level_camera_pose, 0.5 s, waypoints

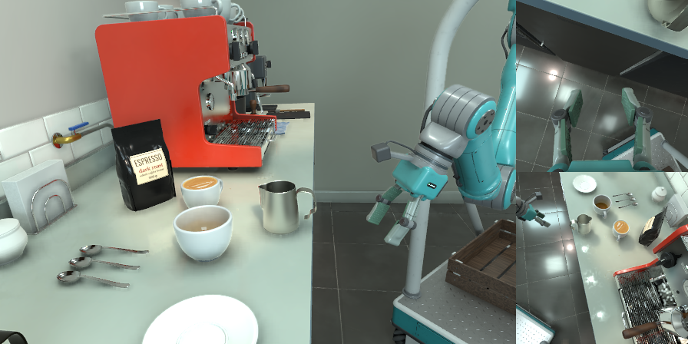R 210 332 563, -49 87 -2, -18 -8 98, 56. Camera 373, -2 35 94, 100 6 0
R553583391451587498482492598056

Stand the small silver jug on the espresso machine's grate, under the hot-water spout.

R538575409424564511515500599056
